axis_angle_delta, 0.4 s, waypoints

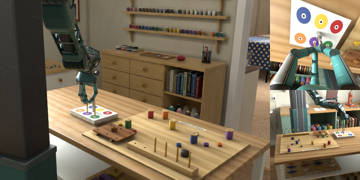R 591 225 934, -1 -3 -100, -56 -83 3, 4, tips 0 -9 151, 10 6 152, -10 6 151. Base. Camera -633 -582 1404, 88 39 -27, 42 -91 2

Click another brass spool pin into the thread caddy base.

position: -1.8 -5.4 3.7; rotation: 0.01 -0.05 -1.00 5.1; gripper: 1.3; thumb: 0.0 -0.6 0.0; index: 0.4 0.2 0.0; middle: -0.4 0.2 0.0
base: 0.0 0.0 0.0
